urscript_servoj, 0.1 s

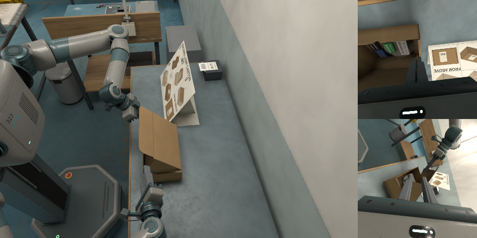R joints 65 62 -79 101 -33 56 35, 533 -178 211, -11 93 -36, 48 36 80, 28. L joints 82 35 -99 133 -138 90 102, 561 116 143, 56 -2 -83, -1 100 -3, 2. Torso joints 720. Base. Camera 614 -568 1050, 8 60 -80, 99 -12 1
servoj([1.1354, 1.0816, -1.3790, 1.7703, -0.5785, 0.9840, 0.6085]) # right
rq_move(200) # right
servoj([1.4288, 0.6045, -1.7268, 2.3212, -2.4100, 1.5712, 1.7882]) # left
rq_move(250) # left
set_torso([0.720])
set_base([0.000, 0.000, 0.0000])

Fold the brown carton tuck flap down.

servoj([1.0012, 1.0124, -1.2952, 1.6237, -0.2814, 1.1169, 0.5177]) # right
servoj([1.4282, 0.6030, -1.7274, 2.3183, -2.4094, 1.5711, 1.7880]) # left
rq_move(246) # left
set_base([0.000, 0.000, -0.0002])
